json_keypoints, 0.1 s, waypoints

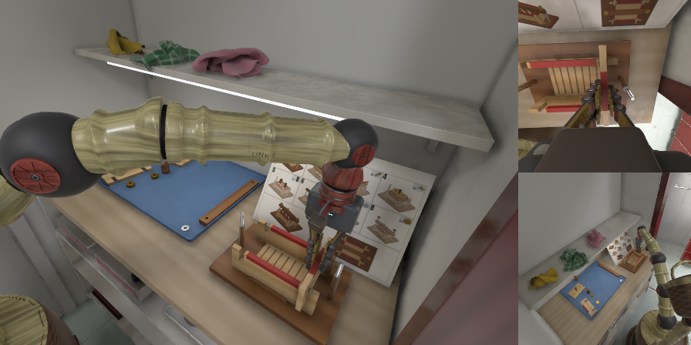R 645 -442 117, -1 -1 -100, 18 -98 1, 11. Base. Camera 278 -572 554, 64 56 -52, 69 -72 6
{"arm": {"points": [646.2, -440.2, 237.2, 642.0, -426.5, 117.1, 647.6, -456.9, 117.4]}, "base": [0.0, 0.0, 0.000]}

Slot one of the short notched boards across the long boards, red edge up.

{"arm": {"points": [646.4, -439.7, 232.1, 643.0, -431.2, 112.0, 646.7, -451.3, 112.3]}, "base": [0.8, -0.7, 0.000]}
